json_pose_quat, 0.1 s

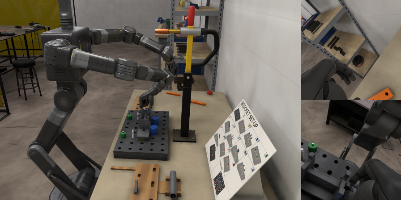R 411 -81 67, 0 -23 -97, -100 3 0, 0, tips 15 38 124, 16 57 125, 7 45 63, -10 43 56, -22 42 51. L 573 471 103, 0 2 -100, -38 -92 -2, 36, tips 15 -21 124, 24 -72 126, 6 -72 125, -10 -40 66, -21 -39 60. Base. Camera 519 -1345 670, -6 92 -39, 100 7 0
{"right": {"position": [0.411, -0.081, 0.067], "rotation": [0.080, 0.693, -0.712, 0.081], "gripper": 0.000, "thumb": [0.015, 0.038, 0.124], "index": [0.016, 0.057, 0.125], "middle": [0.007, 0.045, 0.063], "ring": [-0.010, 0.043, 0.056], "little": [-0.022, 0.042, 0.051]}, "left": {"position": [0.573, 0.471, 0.103], "rotation": [0.010, -0.981, 0.196, 0.001], "gripper": 0.036, "thumb": [0.015, -0.021, 0.124], "index": [0.024, -0.072, 0.126], "middle": [0.006, -0.072, 0.125], "ring": [-0.010, -0.040, 0.066], "little": [-0.021, -0.039, 0.060]}, "base": [0.000, 0.000, 0.000]}

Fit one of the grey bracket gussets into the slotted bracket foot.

{"right": {"position": [0.411, -0.081, 0.062], "rotation": [0.081, 0.690, -0.715, 0.081], "thumb": [0.017, 0.051, 0.119], "index": [0.018, 0.044, 0.120], "ring": [-0.010, 0.044, 0.055], "little": [-0.021, 0.041, 0.051]}, "left": {"thumb": [0.015, -0.021, 0.125], "middle": [0.006, -0.072, 0.126]}}
